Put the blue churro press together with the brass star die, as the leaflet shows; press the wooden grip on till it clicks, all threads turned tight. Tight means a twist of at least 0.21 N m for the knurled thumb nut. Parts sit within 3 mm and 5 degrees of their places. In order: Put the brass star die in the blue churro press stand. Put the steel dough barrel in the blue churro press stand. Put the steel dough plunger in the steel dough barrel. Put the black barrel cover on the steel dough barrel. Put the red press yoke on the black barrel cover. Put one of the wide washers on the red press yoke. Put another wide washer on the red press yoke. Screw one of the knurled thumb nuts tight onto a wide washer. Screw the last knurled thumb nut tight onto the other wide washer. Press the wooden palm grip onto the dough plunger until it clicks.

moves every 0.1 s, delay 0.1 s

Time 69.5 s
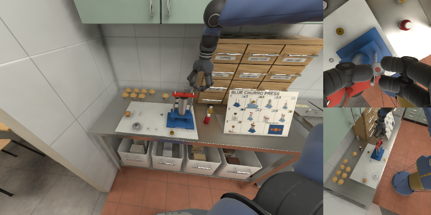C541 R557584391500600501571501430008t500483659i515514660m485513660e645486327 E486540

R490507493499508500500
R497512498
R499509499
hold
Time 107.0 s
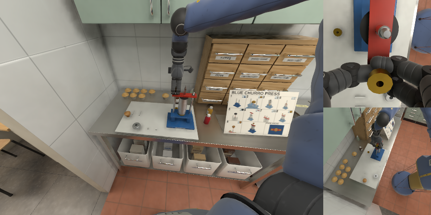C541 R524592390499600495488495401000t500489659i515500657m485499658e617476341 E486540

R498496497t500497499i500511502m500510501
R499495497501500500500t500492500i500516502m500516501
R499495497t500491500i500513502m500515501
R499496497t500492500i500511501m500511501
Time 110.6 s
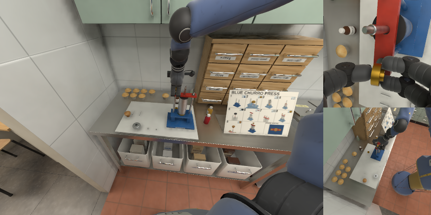C541 R524587390505591540490540409008t500484659i515515660m485515661e617468335 E486540

Rt500501499i500498499m500498499
Rt500503498i500497498m500497498
Rt500505497i500496497m500496497
hold
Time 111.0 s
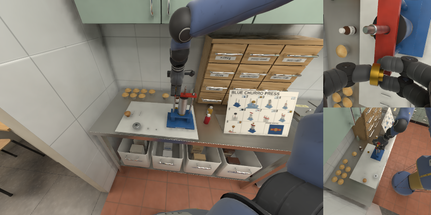C541 R524587390505592540490540409007t500484658i515514660m485513660e617468335 E486540

Rt500505498i500495498m500495498
hold
hold
Ri500496498
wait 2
R499497498
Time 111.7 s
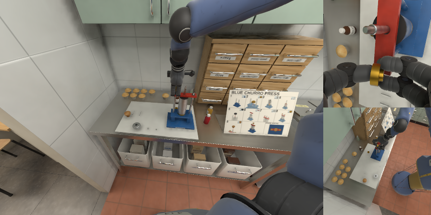C541 R524587390505591540490540409006t500485658i515513660m485513660e617468335 E486540

R499492498e501496496
R499487498e502494494
R499485498e504497495
R499488498
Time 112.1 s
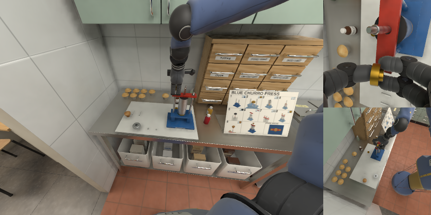C541 R524585390505591540490540409006t500485658i515513660m485513660e617466333 E486540

R499493499
hold
hold
hold
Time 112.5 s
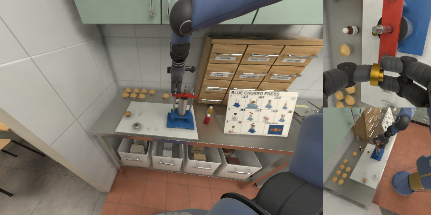C541 R524582390504592540490540409006t500485658i515513660m485513660e618465332 E486540

R489499500
R477500501500499499500
R467505502498496498500
R463512502496492498500e469503518
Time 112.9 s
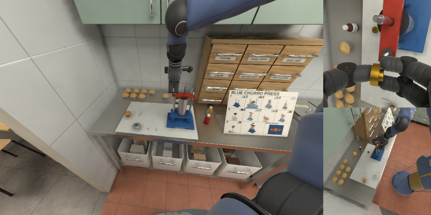C541 R517583391505592540491540409006t500485658i515513660m485513660e608464337 E486540

R469523502494488497500e476510520
R477531501493485497500e484518523
R483537502492484498500e490523525
R485540503492484498500e490525525
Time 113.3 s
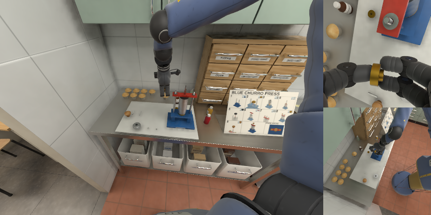C541 R505594392503595531511530405006t500485658i515513660m485513660e598469346 E486540

R485541503493485499500e489526524
R485540503493486499500e489526523
R485540503494486499500e489527523
R485540503494486500500e488529522
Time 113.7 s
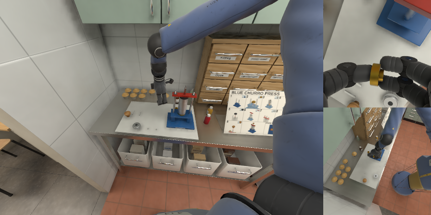C541 R499613393500598520533519407006t500485658i515513660m485513660e591480356 E486540

R485540504494486500500e488529521
R486540504495486501500e487529520
R487541503495488501500
R488541502496489501500
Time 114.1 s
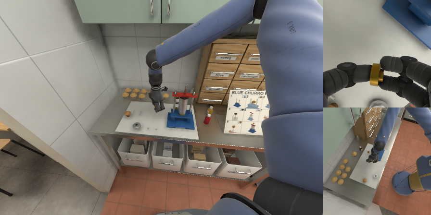C541 R493630395498599512550511414006t500485658i515513660m485513660e585488363 E486540

R491538501497492501500e499542520
R495534500498495501500e509551520
R499527499e512545515
R500518499e507529509
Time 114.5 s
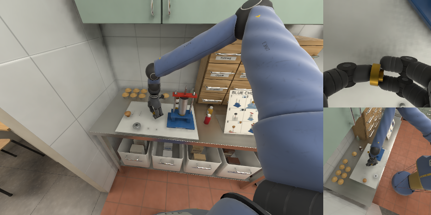C541 R489649396496600505561506421006t500485658i515513660m485513660e585510372 E486540

R499511498
R499507498
R499504498
Rt500503498i500497498m500497498
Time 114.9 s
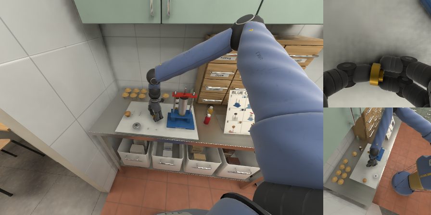C541 R489654396496600505561507421006t500485658i515513660m485513660e585514374 E486540

Rt500501500i500499500m500499500
Rt500499500i500501500m500501500
Rt500498500i500502500m500502500
Rt500497500i500504500m500504500
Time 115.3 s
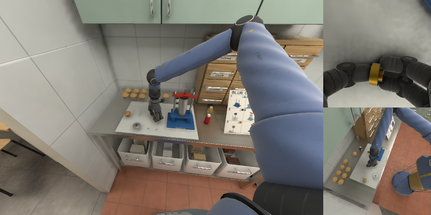C541 R489654396496600505561507421007t500484659i515513660m485513660e585514374 E486540

Rt500496500i500505500m500505500
Rt500488500i500515500m500515500
Rt500484501i500522500m500522500
Rt500487501i500521500m500521500
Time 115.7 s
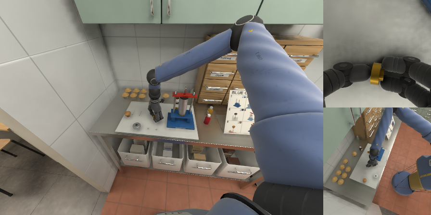C541 R489654396496600505561507421023t500476659i515521659m485521659e585514374 E486540

Ri500518500m500518500
Rm500512500
Rm500507501
Rt500500499i500503501m500503501
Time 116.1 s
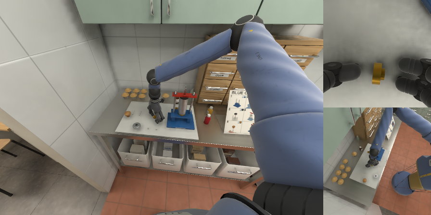C541 R489654396496600505561507421052t500465660i515540659m485540659e585514374 E486540

R499498499500500499500i500500501m500500501
R499496499499500499500i500498502m500498502
R499493499498500499500i500494501m500495501
R499491499497500498500i500493501m500493501
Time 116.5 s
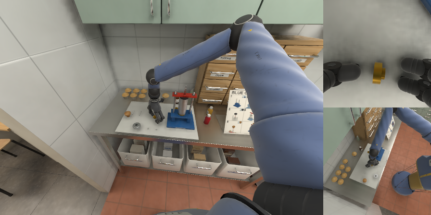C541 R489654396497600504561506421053t500466659i515541660m485541660e584513374 E486540

R499492499497500497500i500494500m500494500
R498494499498500498500i500496500m500496500
R499496499
hold
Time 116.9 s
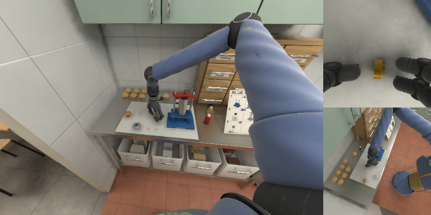C541 R489651396500600500561500421046t500466658i515534660m485534660e582512374 E486540

R500498499m500499500
hold
R499498498
R503498493
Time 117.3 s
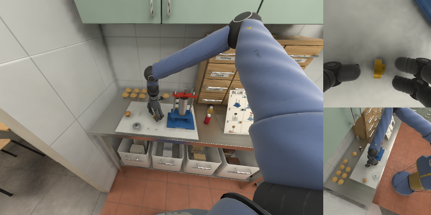C541 R489651396500600500561500421045t500465658i515533660m485533660e582512374 E486540

R508498488
R508498488
R506498491
R504498492
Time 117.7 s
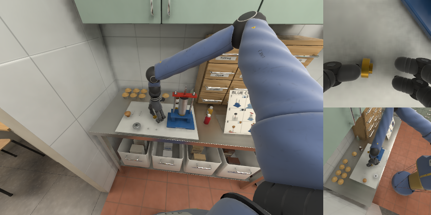C541 R492650392499600501561501421045t500465658i515533660m485533660e586511373 E486540

R503497493
R502494495
R500491497t500505500i500496500m500496500
R497489502t500503499i500498499m500498499
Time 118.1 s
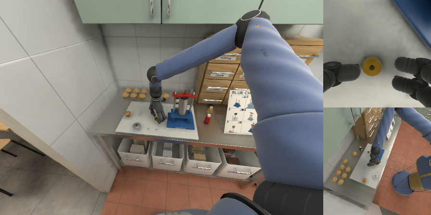C541 R494648390500600501561501421044t500466658i515532660m485532660e587510372 E486540

R494490505t500504500i500497500m500497500e493494499
R495494504e494496500
R497497501t500503499i500497499m500498499e498501501
Rt500499500i500499500m500499500
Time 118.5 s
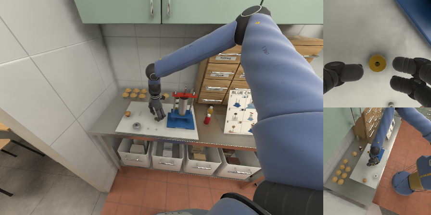C541 R492646392500600500561500421037t500470658i515529660m485529660e586508372 E486540

Rt500502499i500498499m500498499
R500500499t500499500i500499500m500499500
R499508499t500502501i500498501m500498501
R499517498t500501500i500499500m500499500
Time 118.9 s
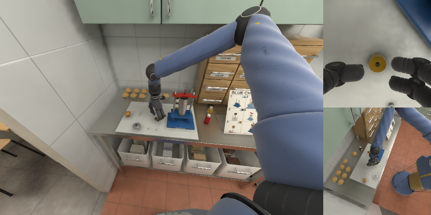C541 R492648392500600500561500421035t500471658i515528660m485528660e585509372 E486540

R499519498t500502501i500497501m500498501
R499514499t500504500i500495500m500495500
R499507499
Rt500504500i500495500m500495500
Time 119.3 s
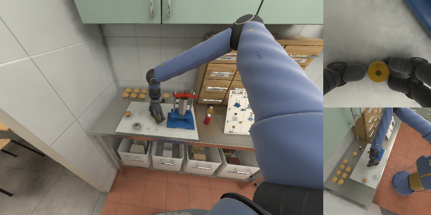C541 R492655392500600500561500421027t500474658i515524660m485524660e584514374 E486540

Rt500503500i500495500m500495500
Ri500495500m500495500
Rt500503500i500495500m500495500
Rt500498500i500500499m500495500
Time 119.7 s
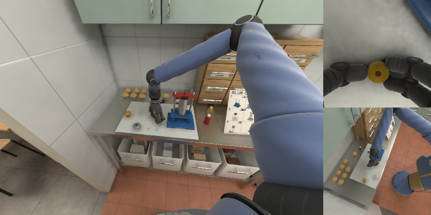C541 R492655392500600500561500421020t500477659i515520660m485519660e584514374 E486540

Rt500499500i500499500m500499500
Rt500503498i500497498m500498498
Rt500508496i500494497m500496497
Rt500507497i500495498
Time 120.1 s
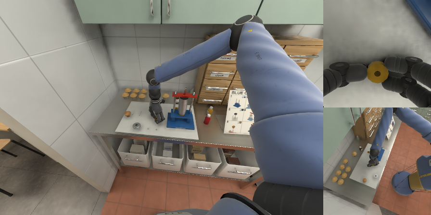C541 R492655392500600500561500421018t500477658i515519660m485517659e584514374 E486540

Ri500494498
hold
R500497498t500506498m500495498
R500492498
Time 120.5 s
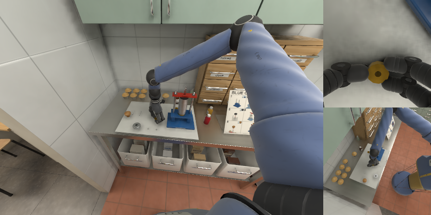C541 R492654392500600500561500421017t500478658i515518660m485517659e584514374 E486540

R499484499
R500473498e503485494
R502463496t500507497i500494497e507478490
R506454493i500493497m500495498e513475487
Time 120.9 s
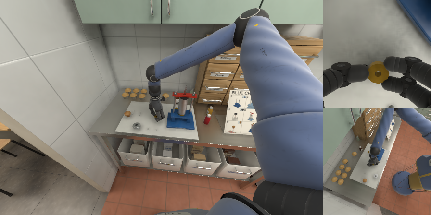C541 R493644391500600501561501421017t500478658i515518660m485517659e587506371 E486540

R510450490t500508497m500494498e519474484
R514449488t500508496i500492496m500493497e521473482
R515450485e522474481
R515450485e522475480
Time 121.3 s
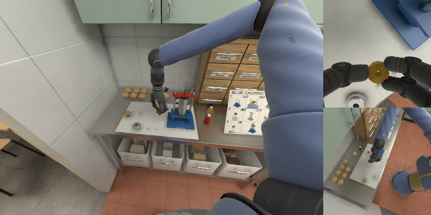C541 R498625387499600501561501421017t500478658i515518660m485517660e594497365 E486540

R516450486499500499500e522477479
R518450487e523477478
R518450490e523479477
R521451496e523481477
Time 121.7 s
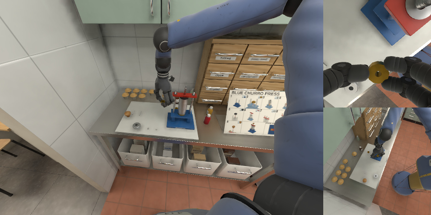C541 R506603382499600501561501421016t500478658i515518660m485517660e605485355 E486540

R525454502e524484477
R529460511e522488479
R531469518e520493483
R525482518e514498491
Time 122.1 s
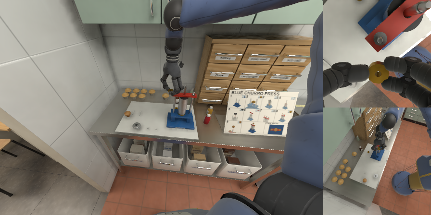C541 R519583386499600501561501421016t500478658i515518660m485517660e618477342 E486540

R517494514e509503497
R509506508e504506502
R502512502e502508505
R499508498e501506504
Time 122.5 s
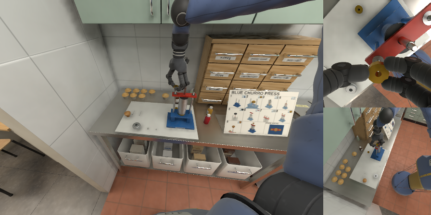C541 R524584390500600500561500421016t500478658i515518660m485517660e620478341 E486540

Re502503502
hold
hold
R499499499
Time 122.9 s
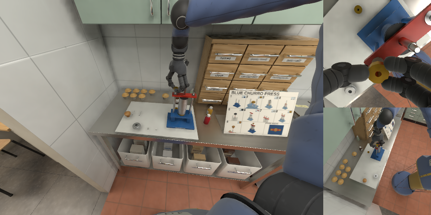C541 R524586390500600500561500421016t500478658i515518660m485517660e620479342 E486540

hold
hold
hold
R499501498
R498503498
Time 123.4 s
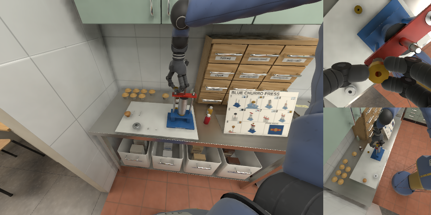C541 R524586390500600500561500421016t500478658i515518660m485517660e620479343 E486540

R498504498
R498503498
R499501498
hold
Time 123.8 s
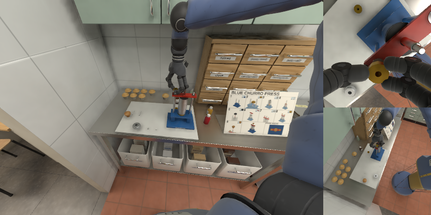C541 R524588390500600500561500421016t500478658i515518660m485517660e620480343 E486540

hold
hold
R499502499
R499505499
R499505498
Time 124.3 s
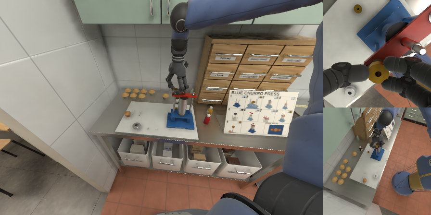C541 R524589390500600500561500421016t500478658i515518660m485517660e620480344 E486540

R499504498500501500500
R499502498500507500500
R499499499500514500500e502503501
R500498499501526500500
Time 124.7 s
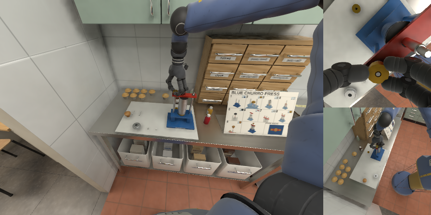C541 R524591390500600500555500416016t500478658i515518659m485517659e620482344 E486540

R500499498501537500500
R500499498500542500500e503506502
R500498498500539500500e496492496
R499498498500524499500e495489495
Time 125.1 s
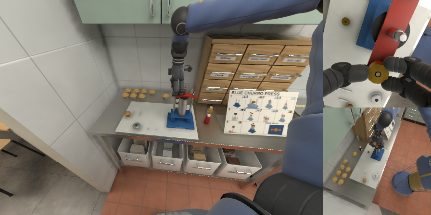C541 R524591390500600500510500400016t500478658i515518659m485517659e621483345 E486540

R499498498
hold
hold
Rt500504499i500496499m500497499
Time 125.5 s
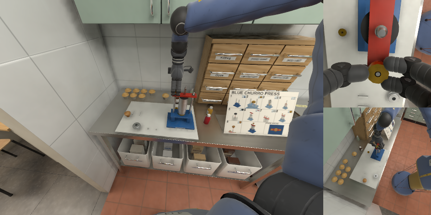C541 R524591390500600500489500401017t500478658i515518660m485517660e619480344 E486540

Rt500499500i500499500m500499500
Rt500498500i500501500m500501500
Rt500497500i500503500m500503500
Ri500503499
Rm500503500
hold
Rt500500499i500501500
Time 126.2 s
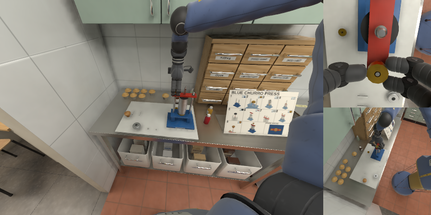C541 R524591390501600500489500401023t500474658i515521659m485520660e619480344 E486540

R505499496t500501500i500502501m500502500
R515501490m500502500
R516501493m500502500
R509500504
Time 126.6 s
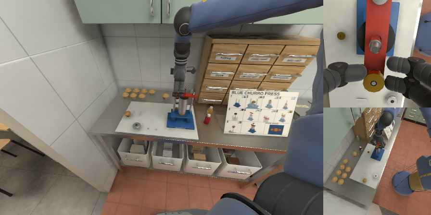C541 R529592388500600500489500401025t500475658i515522660m485522660e625481341 E486540

R494498513e491499506
R477499514500500500500e478496511
R469499508
R471499496m500492497
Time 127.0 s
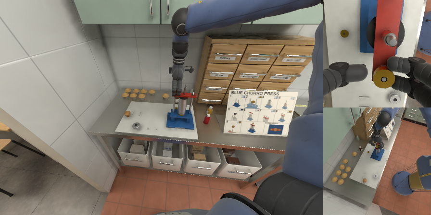C541 R523592393500600500489500401029t500475658i515529661m485526661e617480345 E486540

R483499489m500496499
R503499486i500493498m500499500
R520498487i500497499
R530498491i500499499e528505487
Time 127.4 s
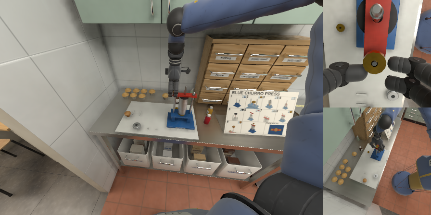C541 R522592388500600500489500401026t500474659i515523660m485522660e617480345 E486540

R527499497i500501500
R512498506t500505498
R493498514
R477500515t500501500
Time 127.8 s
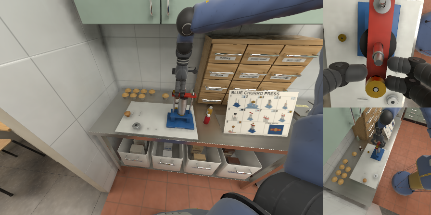C541 R529592390500600500489500401026t500475658i515523660m485524660e624481342 E486540

R470500508
R472500496m500492498e480497509
R483499488i500493499m500497499e492497502
R503499486i500493498
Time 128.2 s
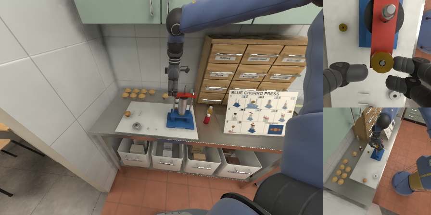C541 R519592390501600500489500401025t500476658i515525661m485522660e615479346 E486540

R520498487
R530498491i500499500m500501500
R527499497i500501500
R513499506t500505498
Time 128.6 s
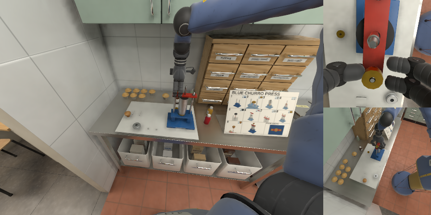C541 R529592388500600500489500401026t500474659i515522660m485523660e625482341 E486540

R493498513e489499506
R476499515e476496512
R470499508t500499500m500496499e475497513
R472500495m500492498e481498510
